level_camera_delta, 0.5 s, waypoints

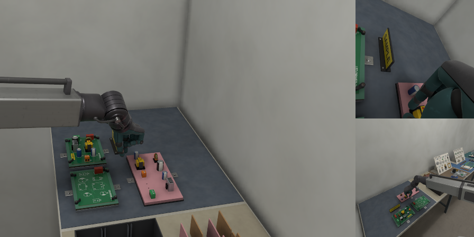R -115 681 1099, -2 100 -1, 36 2 93, 0, tips 16 36 120, 16 58 122, 6 35 84, -9 31 77, -18 32 68. Base. Camera 758, 3 45 89, 100 -8 0

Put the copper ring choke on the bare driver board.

R587510545500587497505t500494502i500506502m500501502r500500502l500500502 B500500500
